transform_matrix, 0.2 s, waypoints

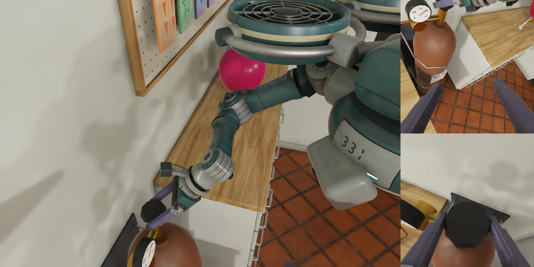R 476 -234 1262, 63 -30 -71, -44 -90 0, 63. L 367 79 1376, -14 -69 -71, -87 -26 43, 80. Camera 546 186 1851, -34 -69 -63, -89 46 -2
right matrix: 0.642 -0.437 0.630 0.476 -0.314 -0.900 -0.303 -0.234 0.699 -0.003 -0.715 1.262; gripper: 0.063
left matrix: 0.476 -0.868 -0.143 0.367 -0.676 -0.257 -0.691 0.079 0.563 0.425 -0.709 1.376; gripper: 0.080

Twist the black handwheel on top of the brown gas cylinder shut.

right matrix: 0.575 -0.600 0.555 0.476 -0.434 -0.800 -0.415 -0.235 0.693 -0.003 -0.721 1.261; gripper: 0.053
left matrix: 0.476 -0.868 -0.144 0.367 -0.676 -0.257 -0.690 0.079 0.562 0.426 -0.709 1.376
